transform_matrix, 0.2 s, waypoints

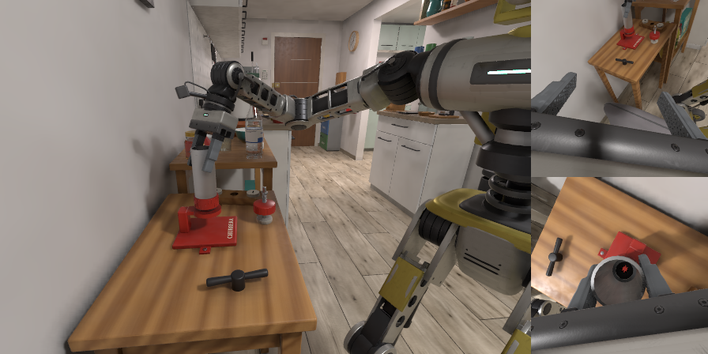R 489 -375 944, 41 14 -90, 32 -95 0, 51. L 349 227 1117, 29 -85 -45, -91 -10 -40, 110. Base. Camera 609 168 1100, -44 -83 -33, -88 47 0
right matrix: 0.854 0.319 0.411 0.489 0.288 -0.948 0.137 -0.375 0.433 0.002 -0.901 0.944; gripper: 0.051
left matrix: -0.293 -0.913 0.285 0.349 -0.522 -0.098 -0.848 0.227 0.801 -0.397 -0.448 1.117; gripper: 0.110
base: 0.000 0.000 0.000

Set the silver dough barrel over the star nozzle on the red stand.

right matrix: 0.887 0.175 0.427 0.490 0.159 -0.985 0.075 -0.376 0.433 0.002 -0.901 0.941; gripper: 0.043
left matrix: -0.292 -0.913 0.285 0.349 -0.522 -0.098 -0.847 0.227 0.801 -0.396 -0.448 1.117
